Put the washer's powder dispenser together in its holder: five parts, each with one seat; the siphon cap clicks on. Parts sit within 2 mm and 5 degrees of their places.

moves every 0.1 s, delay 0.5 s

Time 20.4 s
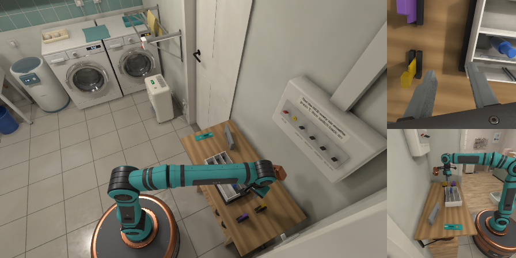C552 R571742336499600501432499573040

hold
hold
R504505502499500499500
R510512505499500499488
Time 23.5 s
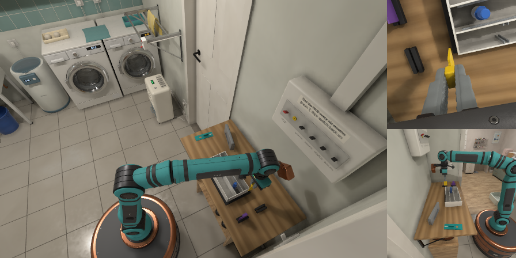C552 R572735348501600499457501590011

R497516503
hold
hold
hold
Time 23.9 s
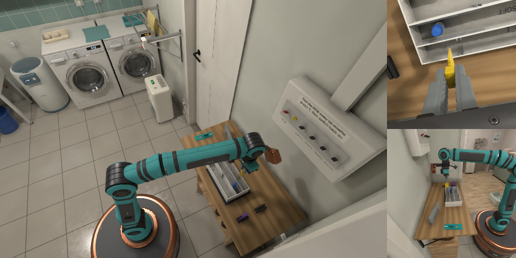C552 R561731363500600499457501590011

hold
R498500499
R498503499
R498505499501500500500
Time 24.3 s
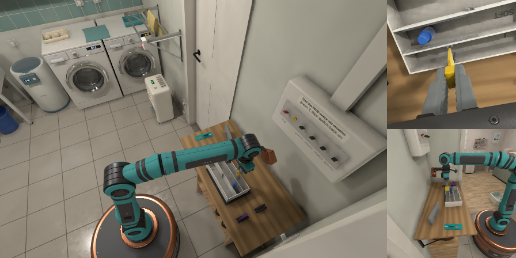C552 R560737366500600500457500590011

R499506500
R499507500
R499508500
hold
hold
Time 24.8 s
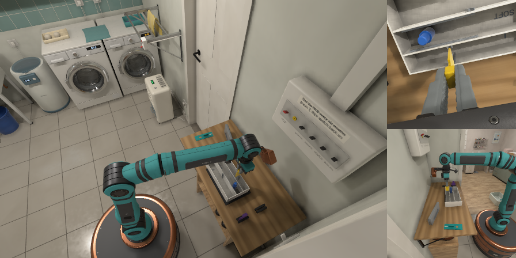C552 R559738366500600500457500590011

hold
R498508500
R498518500
R498525500
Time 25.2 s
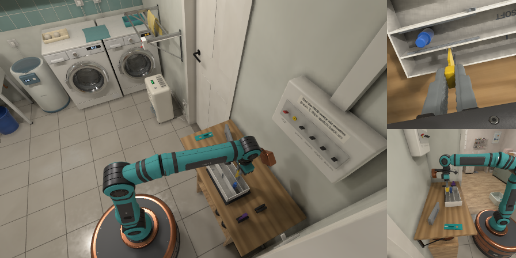C552 R560741366500600500457500590011

R499524500
R499517500
R499510500
R498504500
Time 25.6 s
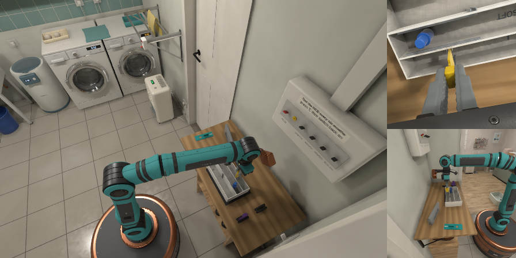C552 R559743365500600500457500590011

R498502500500500500515
hold
R499500500
hold
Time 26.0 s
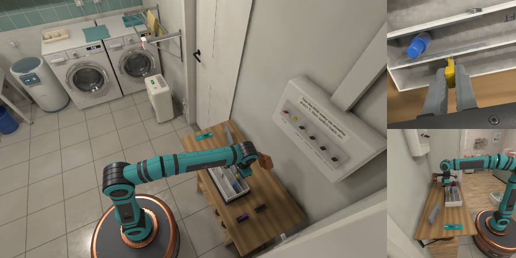C552 R560751366500600500457500590011

hold
hold
R499489500
R499479498
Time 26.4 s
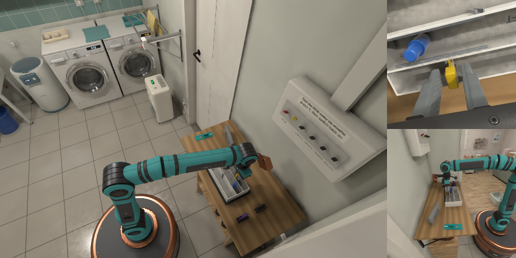C552 R559752366500600500457500590026

R498471488
R497471475
R496478459
R496488448500500500514
R496495440
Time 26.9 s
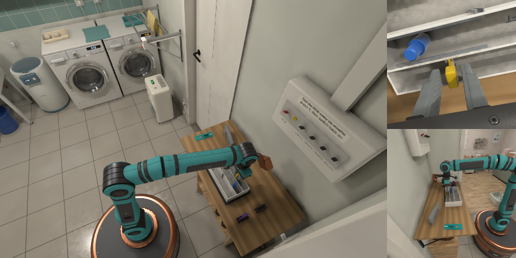C552 R560751366500600500457500590026

R496498438499500500500
R496498437
R495498438
R495498439
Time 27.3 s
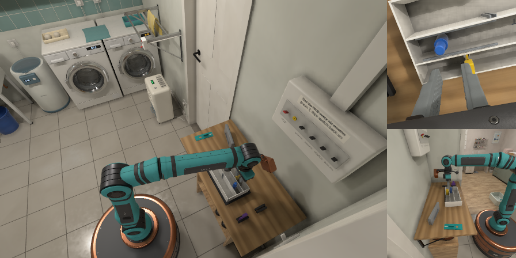C552 R559742354500600501457499590026

R495498443
R496498454
R497498467
R498499482
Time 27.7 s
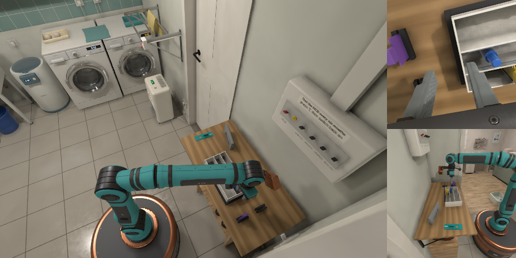C552 R558742335500600501457499590040

hold
R499499498
hold
hold
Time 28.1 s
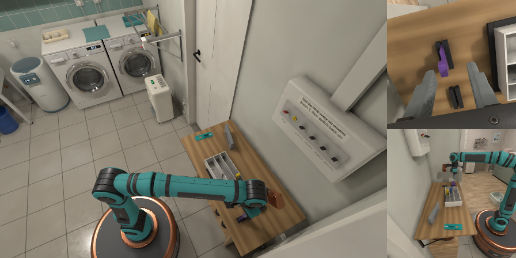C552 R557741315500600501457499590040

R504505503
R509512506500500499488
R511521507
R508525506
R503523503
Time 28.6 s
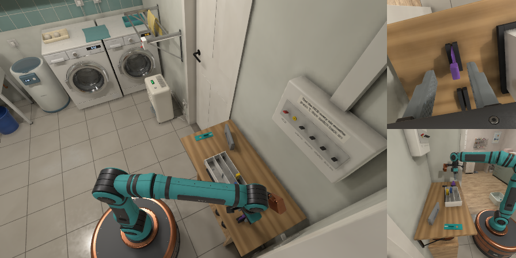C552 R557741313500600500457500590040

R500518501
R499510500
hold
hold
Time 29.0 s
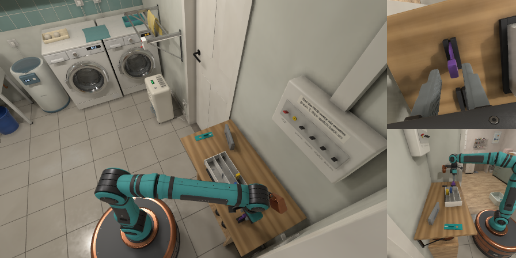C552 R560746315500600500457500590028

R499498500500500500472
hold
R499499500
hold
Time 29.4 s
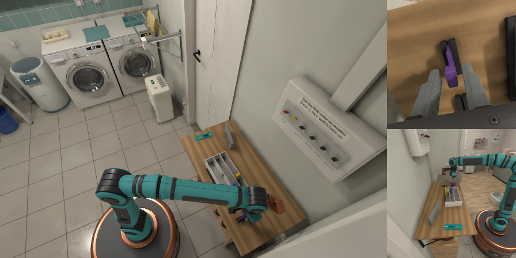C552 R561753315500600500457500590028

R498499500
hold
hold
R499489500
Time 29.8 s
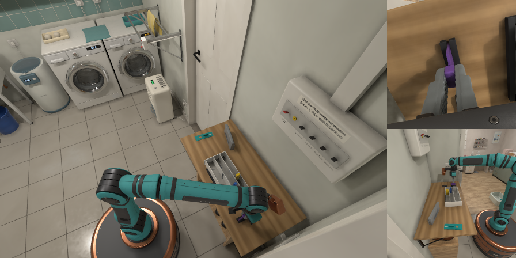C552 R561753315500600500457500590011

R498479501
R496465504
R493458511
R487459524
R481466537
R475478548
R472488553
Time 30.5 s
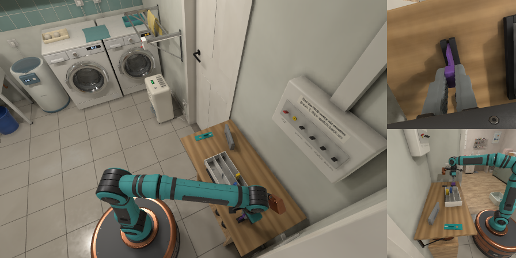C552 R561750315500600500457500590011

R471495556
R471496556
R471497557
R471496556
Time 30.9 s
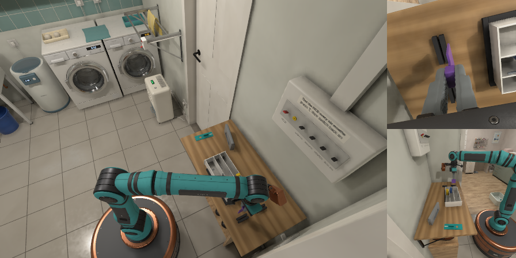C552 R557736324501600500457501590011

R471497555
R473498552
R479503540
R486509526
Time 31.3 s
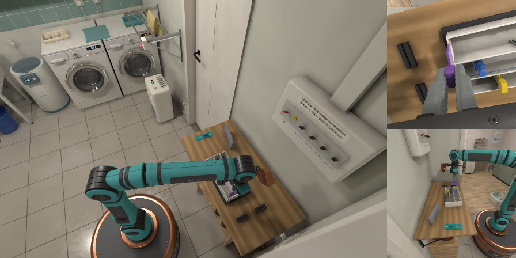C552 R547734343501600499457501590011

R493511512
R497508504
hold
R499501499
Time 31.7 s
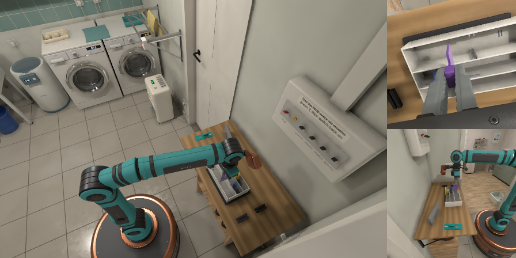C552 R538733362501600499457501590011

hold
hold
hold
R499501500
